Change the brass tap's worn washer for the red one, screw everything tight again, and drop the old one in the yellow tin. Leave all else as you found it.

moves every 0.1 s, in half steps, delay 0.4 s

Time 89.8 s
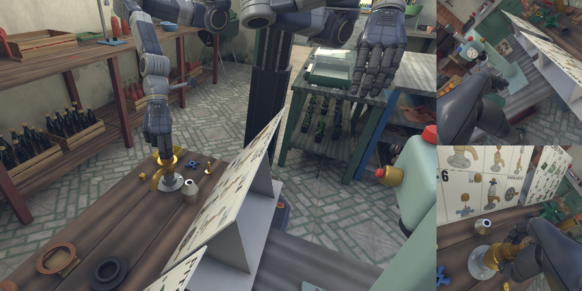C534 R465602398500600501526501403031t516524624i523570625m505570625r490543556l478542551e425517485 L576541382500600500540500591096t515512623i521394624m504394625r487393622l472396602e525511436

R503496499498422499500e524602474
R502496501500412500500
R502496501500402500500
R503498499500396500500
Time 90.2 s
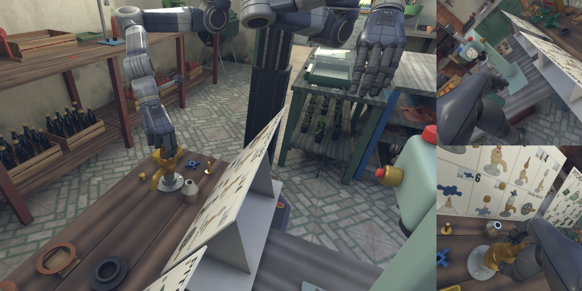C534 R465602398500600501558501418031t516524624i523571625m505570625r490543556l478542551e423533489 L576541382500600500540500591096t515512623i521394624m504394625r487393622l472396602e525511436

R502498501500396500500
R504492502499426502500e545476420
R504486502501468503500
R502486501
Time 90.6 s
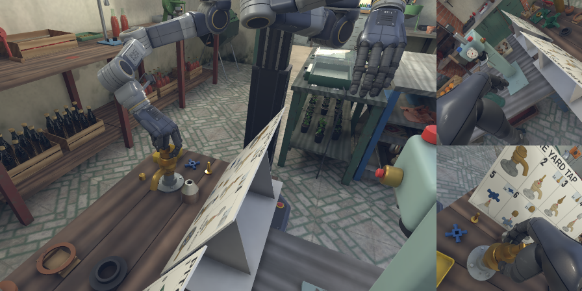C534 R465602398500600500597500474031t515524624i524570625m505570625r490543556l478542551e429547480 L576541382500600500540500591096t515512623i521394624m504394625r487393622l472396602e525511436

hold
hold
hold
R504486502
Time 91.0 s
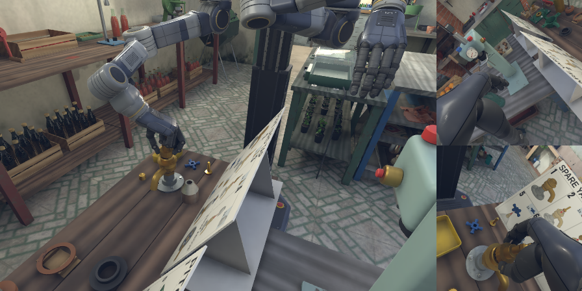C534 R465601397500600500599500517031t515524624i524570625m505570625r490543556l478542551e438543465 L576541382500600500540500591096t515512623i521394624m504394625r487393622l472396602e525511436

R503472504500502500500
R503460504500514500500
R501456503500528500500
R492462498500544500500
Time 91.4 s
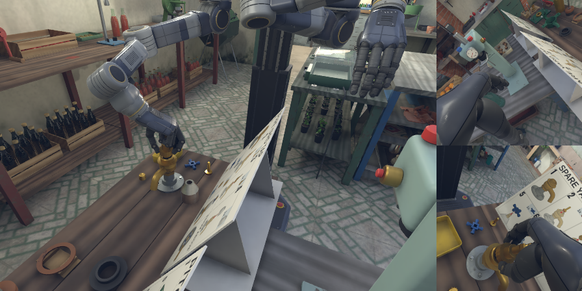C534 R465600397500600500599500517031t515524624i524570625m505570625r490543556l478542551e438543465 L576541382500600500540500591096t515512623i521394624m504394625r487393622l472396602e525511436

R480474490500556500500e474494538
R465488480500560500500e478494534
R453506474500560500500e485500526
R446530470500558500500e492514521
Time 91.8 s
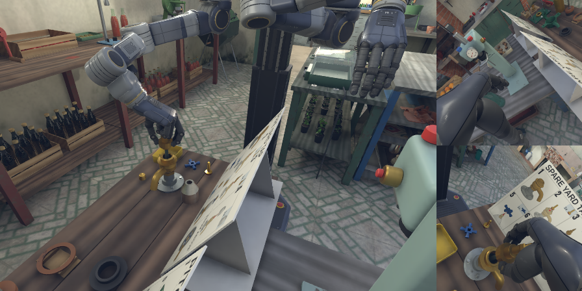C534 R464592397500600500600500497031t514524624i524570625m505570625r490543556l478542551e433541470 L576541382500600500540500591096t515512623i521394624m504394625r487393622l472396602e525511436

R442552468498558499500e496526521
R449572472498560499500e499536520
R457584478500560500500e502540519
R471590486499560502500e503540521
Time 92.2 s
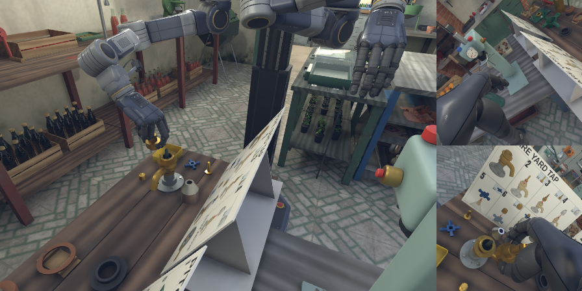C534 R454594391500600501588500453031t514524624i524570625m505570625r490543556l478542551e429541477 L576541382500600500540500591096t515512623i521394624m504394625r487393622l472396602e526511436

R484586492499558502500e503534521
R497570496499554502500e502522514
R500552500499546502500e500510509
R504536502499526502500e502508501
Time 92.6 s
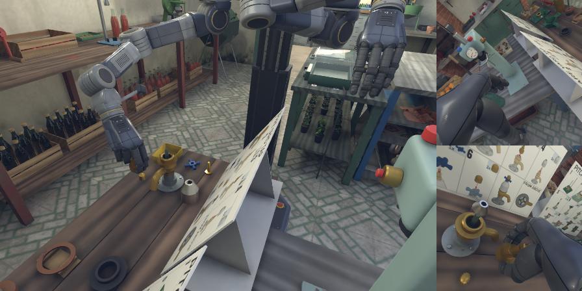C534 R444612386501600501558500418031t514524624i524570625m505570625r490543556l478542551e429549482 L576541382500600500540500591096t515512623i521394624m504394625r487393622l472396602e526511436

R504526502e506512496
R504518502499502502500e506512496
R504510502e504508496
R504504502e503504495
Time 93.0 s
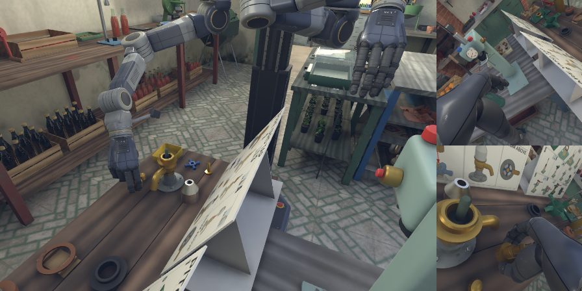C534 R443624385500600500530500405031t514524624i524570625m505570625r490543556l478542551e429552484 L576541382500600500540500591096t515512623i521394624m504394625r487393622l472396602e525511436

Re503502495
hold
Rm501486494
Rt501521494i499489497m501490496
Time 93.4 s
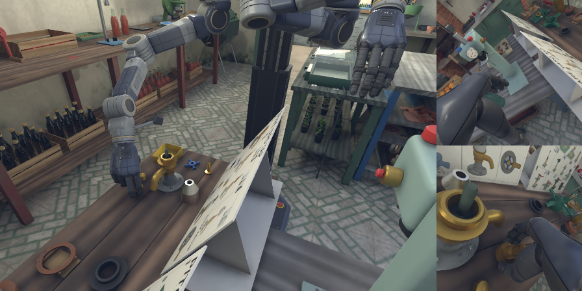C534 R443628385500600500528500404031t514524624i524570625m505570625r490543556l478542551e430554484 L576541382500600500540500591096t515512623i521394624m504394625r487393622l472396602e525511436

Rt500507499i499496500m500496499
Rt500499500i500501500m499501500
R502494501t500498500i500502500m499502500
R502492501t500497500i500503500m500503500
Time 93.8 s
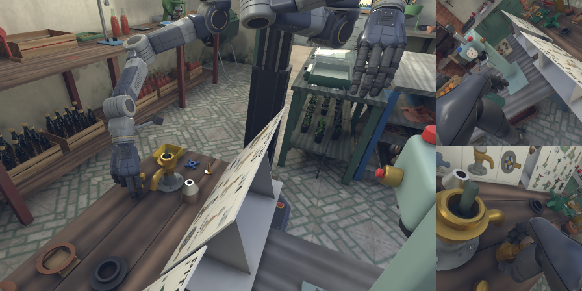C534 R443628385500600500528500404031t514524624i524570625m506570625r490543556l478542551e430554484 L576541382500600500540500591096t515512623i521394624m504394625r487393622l472396602e525511436

R502486501t500497500i500504500m500504500
R504476502t501494500i500505500m500505500r500498504l501498503
R503460504t501496500i500503500m501504500r500499504l500499503
R501444503r500498507l501498505e488468501
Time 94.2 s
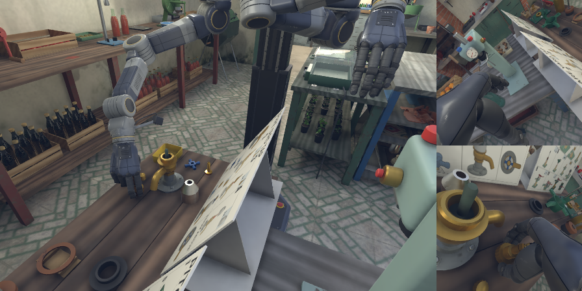C534 R443628385500600500528500404036t514521624i524572625m505572625r490543556l478542551e430554484 L576541382500600500540500591096t515512623i521394624m504394625r487393622l472396602e525511436

R502426501r500500504l500499503e486456502
R504416502r500500504e487454500
R509420505t500501500r500500502l500500502e489460504
R513430509r500500502e490462506
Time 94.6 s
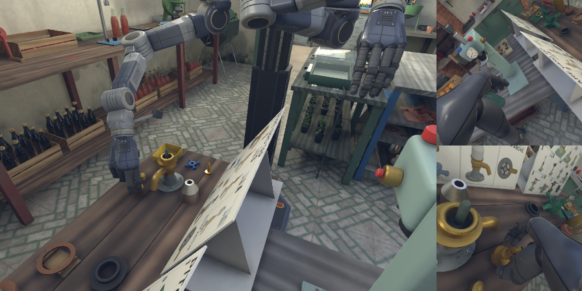C534 R443619385500600500528500404046t515516624i524577626m506577625r490541560l478540554e428549485 L576541382500600500540500591096t515512623i521394624m504394625r487393622l472396602e525511436

R529438517e490462511
R545444525r500499501l500500502e490460515
R561456535r500499501e491462518
R570468540r500499501e494466512
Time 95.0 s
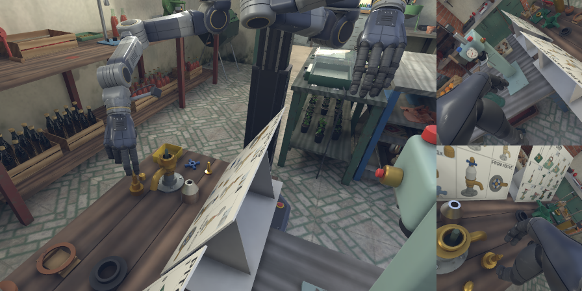C534 R444604386500600500528500404046t515516624i524577626m506577625r490541564l478540557e425542486 L576541382500600500540500591096t515512623i521394624m504394625r487393622l472396602e525511436

R564482537e497478510
R554498530e498490504 Le498502499
R537512519e500500500
R521520511e500508496
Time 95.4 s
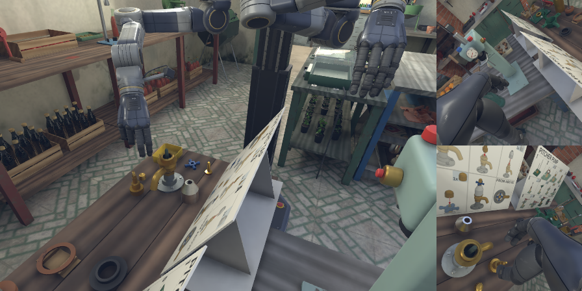C534 R454593392500600500528500404046t515517624i524577626m506577625r490540565l478540559e423533490 L576541382500600500540500591096t515512623i521394624m504394625r487393622l472396602e525511436

R511512505
hold
hold
hold
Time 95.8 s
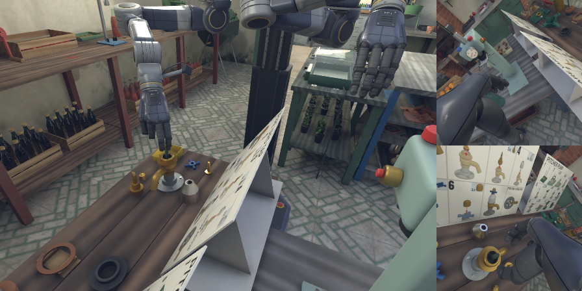C534 R464594397500600500528500404046t515517624i524577626m506577625r490540566l478540559e422530492 L576541382500600500540500591096t515512623i521394624m504394625r487393622l472396602e525512436

R501512503t500504500i500495500m500496500
R501526503t500508500i500492500m500492500
R502528501t500508499i500496499m500496499
R502524501t500501500i500497500m500497500
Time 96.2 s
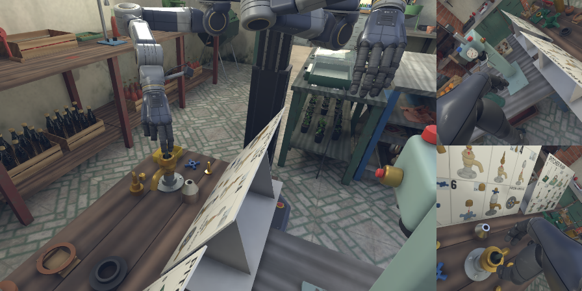C534 R465595398500600500528500404046t515517624i524577626m506577625r490540566l478540559e422530492 L576541382500600500540500591096t515512623i521394624m504394625r487393622l472396602e526512436

R502518501t500503500i500496500m500495500
R504514502i500496500m500496500
Ri500496500m500496500
Rt500503500
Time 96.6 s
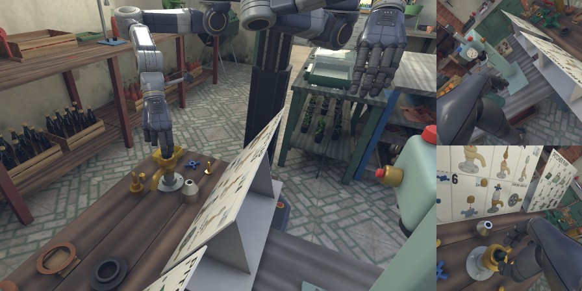C534 R465600398500600500528500404032t515524624i524571625m506572625r490540566l478540559e423533491 L576541382500600500540500591096t515512623i521394624m504394625r487393622l472396602e526512436

Rt501513497i499493499m500493498r500500498l501500498
Rt500503500i500498500m500498500r500500501l501500500
Ri500498500m500498500r500500501
Rt499499501i500497500m500497501
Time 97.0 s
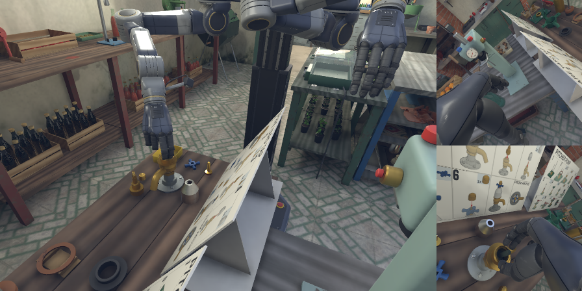C534 R465603398500600500528500404027t515525624i524567625m506567625r490540566l478540559e423535491 L576541382500600500540500591096t515512623i521394624m504394625r487393622l472396602e526512436

Rt500502501
Ri500496500m500496500
Rt500504500i500497500m500495500
Rt500505500i500497500m500495500
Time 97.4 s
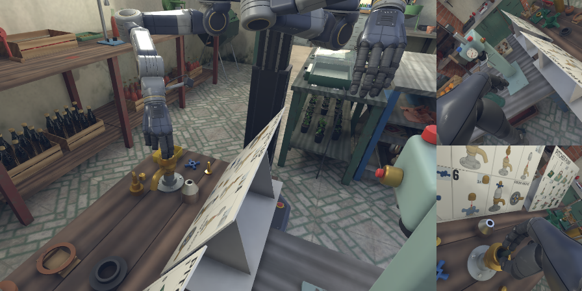C534 R465603398500600500528500404019t515530624i524563625m506564625r490540566l479540559e423535491 L576541382500600500540500591096t515512623i521394624m504394625r487393622l472396602e526512436

Rt500505500i500496500
Rt500501500i501500500m500499500
Rt500505498i500498499m500497499r500500498l500500499
Rt500507497i499497499r500500497l500500497
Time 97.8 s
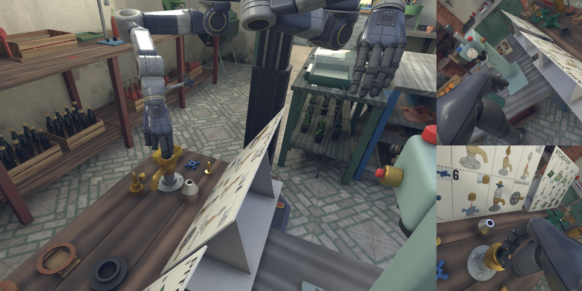C534 R465603398500600500528500404010t515534624i523558625m506558625r490540566l479540559e423535491 L576541382500600500540500591096t515512623i521394624m504394625r487393622l472396602e526512436

R502498501t500506499
R502488501t500503499i500498500r500500497
R502474501r500500497l500500498
R502460501l500501498e499474497
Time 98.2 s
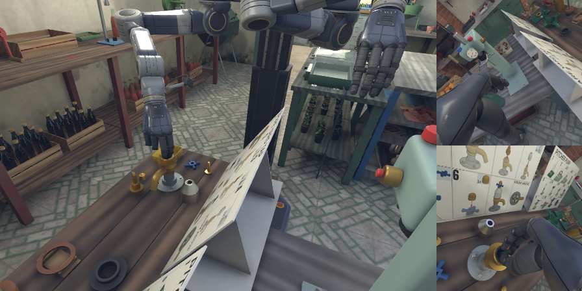C534 R465603398500600500528500404004t515537624i524556625m506555625r490540565l479540559e423535491 L576541382500600500540500591096t515512623i521394624m504394625r487393622l472396602e526512436

R503452499r500501498
R505458491
R505470478
R506490458t500504499i499498499m500497499r499501499l500500499
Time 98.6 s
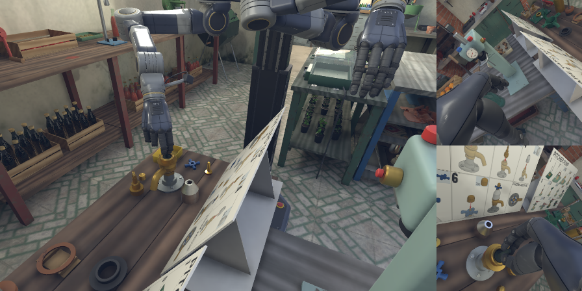C534 R465599398500600500528500404003t515538624i524556625m506555625r490540562l479540556e423534491 L576541382500600500540500591096t515512623i521394624m504394625r487393622l472396602e526512436

R508506441e521510446
R509526426e528522431
R509544415500500500500t500505499r500501499e538534421
R509558415t500506499l501500499e546546422
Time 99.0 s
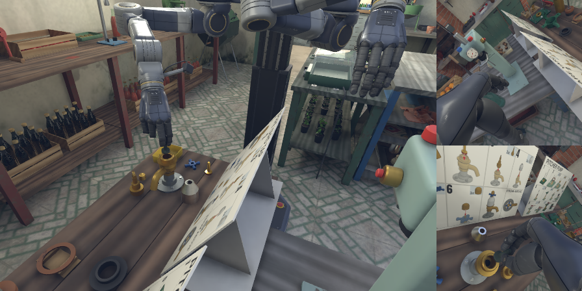C534 R465592392500600500528500404002t515538624i524556625m506555625r490541560l478541554e424530487 L576541382500600500540500591096t515512623i521394624m504394625r487393622l472396602e526513436

R509564420r500501498e551550430
R508570432i499497499e554550438
R507574445t500505498l500501499e554552447
R505564464
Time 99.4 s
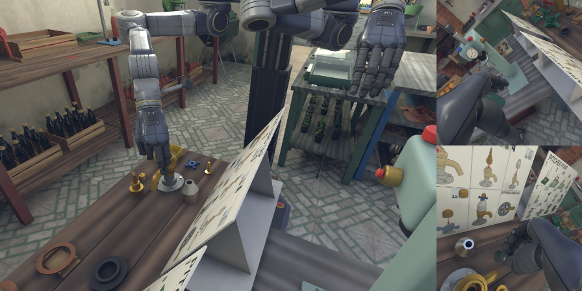C534 R466599377500600501528501404002t515538624i523555625m506554625r490542559l478541554e429534475 L576541382500600500540500591096t515512623i521394624m504394625r487393622l472396602e526513436

R502552483
R500538496
R499528502
R501518503
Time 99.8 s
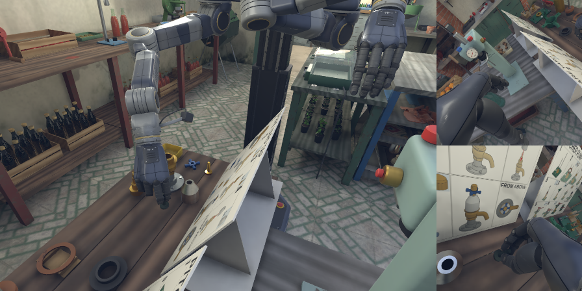C534 R468614362500600501528501404002t515538624i523556625m506555625r490542558l478541552e440544461 L576541382500600500540500591096t515512623i521394624m504394625r487393622l472396602e526512436

R502512501
R502506501
hold
hold
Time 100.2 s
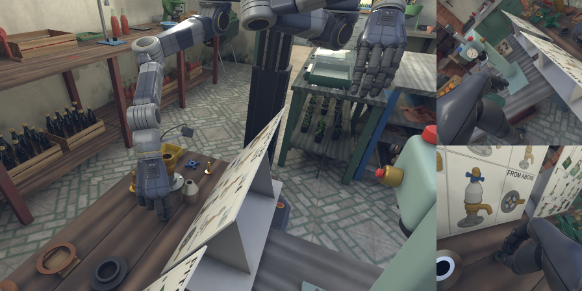C534 R468623361500600500528500404002t515538624i523556625m506555625r490542558l478542552e445551459 L576541382500600500540500591096t515512623i521394624m504394625r487393622l472396602e526512436

R501498503t500503499i500499499m500499499
Rt500501500i500501500m500500501
R501496503t500499500i500502500m500502500
R504494502t500497500i500503500m500503500
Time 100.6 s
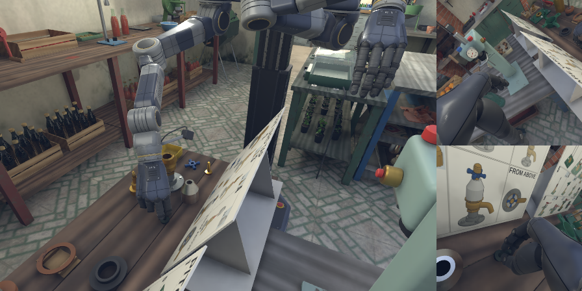C534 R468624361500600500528500404002t515538624i523555625m506554625r490542558l478542552e445552459 L576541382500600500540500591096t515512623i521394624m504394625r487393622l472396602e526512436

R504486502t500496500i500504500m500504500
R503476504t500492500i500508500m500510500r500500502l500500501
R501462503t500493500i500507501r500500503l500498503e492476498
R502454505r500498506l500499502
R508456515l501498504
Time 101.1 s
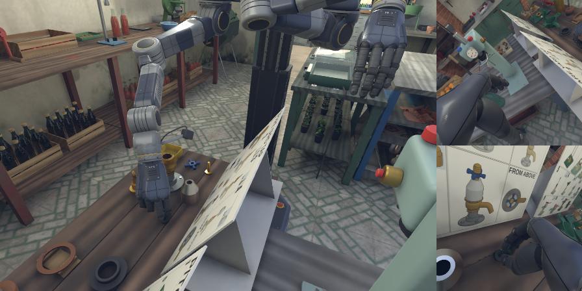C534 R468624361500600500528500404006t515536624i523558625m506556625r490542558l478542552e445552459 L576541382500600500540500591096t515512623i521394624m504394625r487393622l472396602e526512436

R517460529t500499500i500501500r500500502
R530466551r500500502l501499503
R540472572r500500502e461468541
R547482584l500500502e464464540
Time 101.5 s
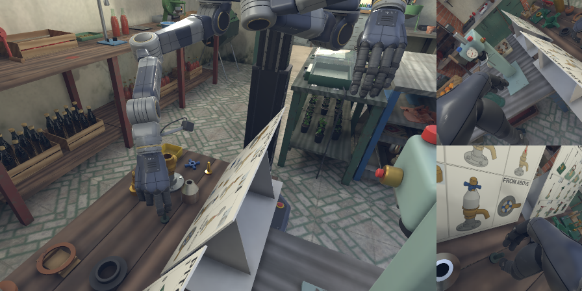C534 R468615361500600500528500404022t515529624i523565625m506566625r490541562l478540555e442546461 L576541382500600500540500591096t515512623i521394624m504394625r487393622l472396602e526512436

R550490591e469470538
R552498592e475482537
R551502589e481494533
R551508589e485506530
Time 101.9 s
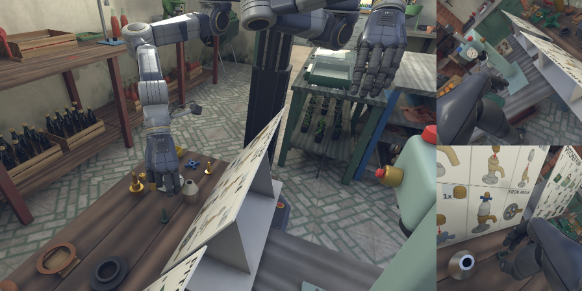C534 R475609374500600499528500404023t515528624i523566625m506566625r490541565l479539558e433538469 L576541382500600500540500591096t515512623i521394624m504394625r487393622l472396602e526512436

R550514588r500499501e488518528
R542518577e492528525
R535518560e495526520
R526522542
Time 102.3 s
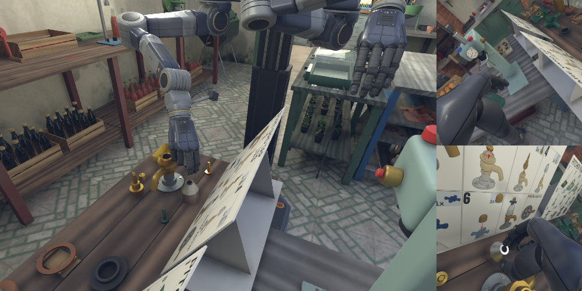C534 R484608391500600499528499404023t515528624i523566625m506566625r490541565l478539559e429536475 L576541382500600500540500591096t515512623i521394624m504394625r487393622l472396602e526512436

R516522526
R509514513
hold
hold
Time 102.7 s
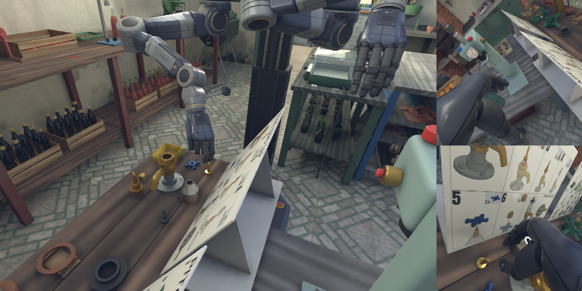C534 R494612408500600499528499404023t515528624i523566625m506566625r490540566l478539559e427542482 L576541382500600500540500591096t515512623i521394624m504394625r487393622l472396602e526512436

hold
R502514501
R502530501
R501532503
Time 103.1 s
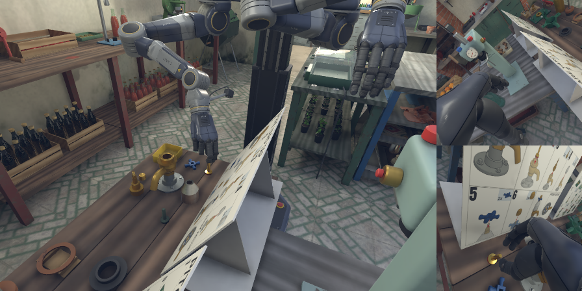C534 R495615411500600500528500404023t515528624i523566625m506566625r490540566l478539559e427544483 L576541382500600500540500591096t515512623i521394624m504394625r487393622l472396602e526512436

R501528503
R502520501
R502516501
hold
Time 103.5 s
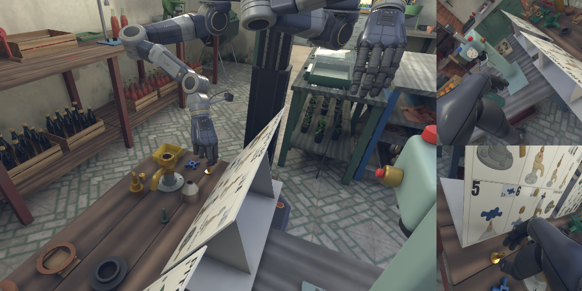C534 R495620411500600500528500404023t515528624i523566625m506566625r490540566l478539559e428548483 L576541382500600500540500591096t515512623i521394624m504394625r487393622l472396602e526512436

hold
hold
Rt500504500i500495500m500495500
hold
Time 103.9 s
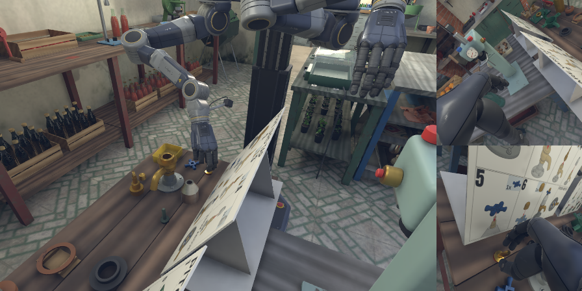C534 R495624411500600500528500404023t515528624i523566625m506566625r490540566l478539559e429551483 L576541382500600500540500591096t515512623i521394624m504394625r487393622l472396602e526512436

Ri500495500m500495500
Rt500503500i500495500m500495500
Rt500503500i500495500m500495500
Rt500503500i500495500m500495500
Rt500503500
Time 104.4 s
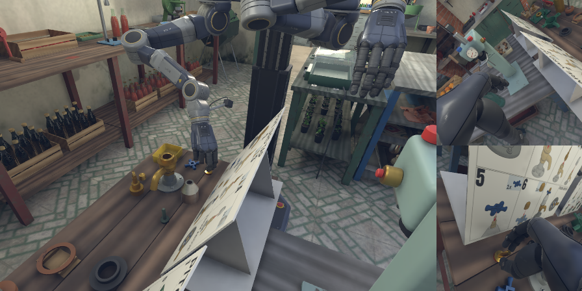C534 R495624411500600500528500404016t515531624i523562625m506562625r490540566l478539559e429551483 L576541382500600500540500591096t515512623i521394624m504394625r487393622l472396602e526512436

Rt500503500
hold
Rt500503499i500497499m500498499r500501499
Rt500505498i500496498m500496498r500500497l501500497
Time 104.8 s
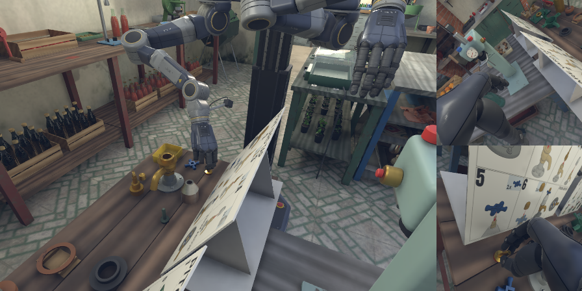C534 R495624411500600500528500404007t515534624i523556626m506556625r490540566l478539559e429551483 L576541382500600500540500591096t515512623i521394624m504394625r487393622l472396602e526512436

Rt500505498
R501492503t500506498i499497499r500500497
R501480503r500500497l501500498e496480494
R500464500r500500497l500500498
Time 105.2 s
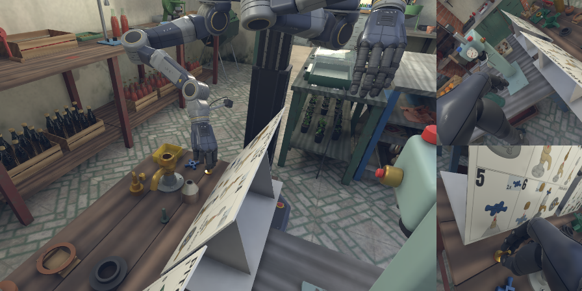C534 R495624411500600500528500404004t516536624i524555625m506555625r490540566l478539559e429551483 L576541382500600500540500591096t515512623i521394624m504394625r487393622l472396602e526512436

R496448498r500500497l500500498
R487432495r500500497l500501498
R472420488e487426504
R454420481
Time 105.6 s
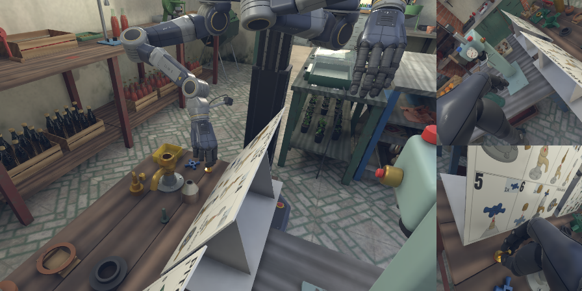C534 R495620411500600500528500404002t515537623i523554625m507554625r490540562l479539555e428547483 L576541382500600500540500591096t515512623i521394624m504394625r487393622l472396602e526512436

R438426473r500501499l500501499
R427438467
R422452467
R428468470t501505499r500501499
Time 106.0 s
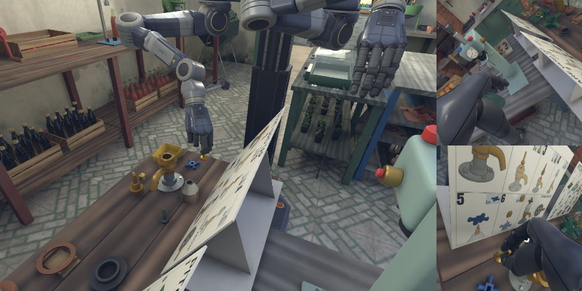C534 R490606409500600500528500404002t515537623i523554625m507554625r490540559l479540553e425537484 L576541382500600500540500591096t515512623i521394624m504394625r487393622l472396602e526512436

R439484474e497498510
R455498482e498506504
R474510489e499510502
R487512495
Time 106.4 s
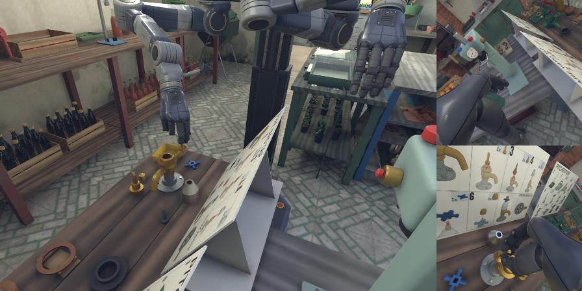C534 R472593401500600500528500404002t515537624i523554625m507554625r490541558l478541553e423525490 L576541382500600500540500591096t515512623i521394624m504394625r487393622l472396602e526512436

R496506500
hold
hold
hold
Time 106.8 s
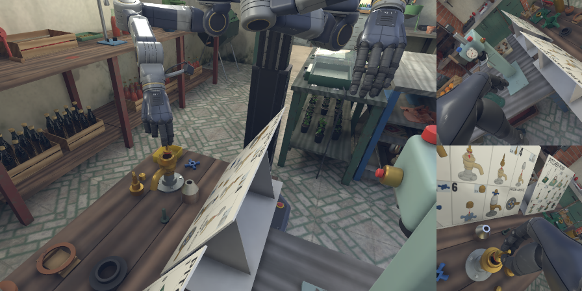C534 R465594398500600500528500404002t516537624i523554625m507554625r490541558l478541552e423526491 L576541382500600500541500591096t515512623i521394624m504394625r487393622l472396602e526513436

hold
R504502502
R504506502
R502512501
R502514501
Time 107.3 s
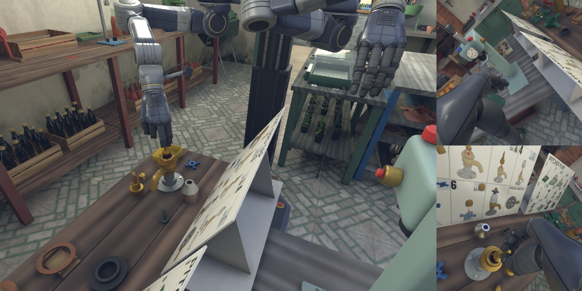C534 R465595398500600500528500404002t516537624i523554625m507554625r490541558l478541552e423527491 L576541382500600500540500591096t515512623i521394624m504394625r487393622l472396602e526513436

R502516501
R504516502
R504516502
R502516501
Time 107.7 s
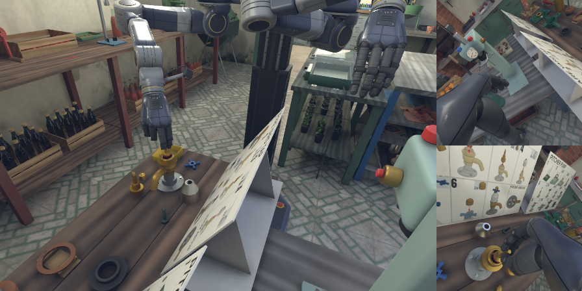C534 R464597398500600500528500404002t516537624i523554625m507554625r490541558l478541552e423528491 L576541382500600500540500591096t515512623i521394624m504394625r487393622l472396602e526513436

R502514501
R502510501
R502504501
hold
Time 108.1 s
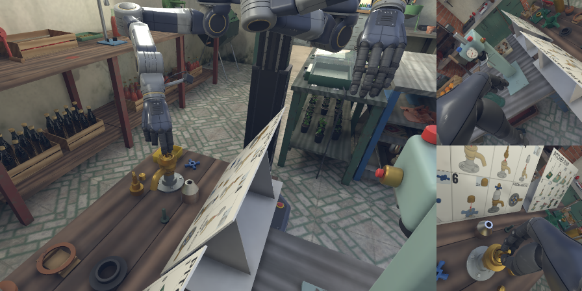C534 R465601398500600500528500404002t516537624i523554625m507554625r490541558l478541552e423530491 L576541382500600500540500591096t515512623i521394624m504394625r487393622l472396602e526513436

hold
Rt500503499i500498500m500499500
Rt499500500i500499500m500499500
R502496501t500498500i500502500m500502500
